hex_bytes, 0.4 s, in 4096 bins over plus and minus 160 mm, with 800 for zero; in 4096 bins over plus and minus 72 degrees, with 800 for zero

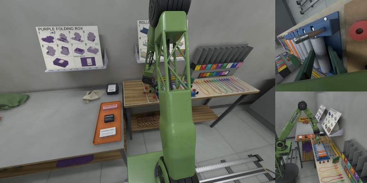R 236 602 672, 63 77 9, -76 64 -11, 42. Base. Camera 627, 0 66 75, 100 0 0

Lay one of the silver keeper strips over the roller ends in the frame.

7F77F861D800800800990800800800
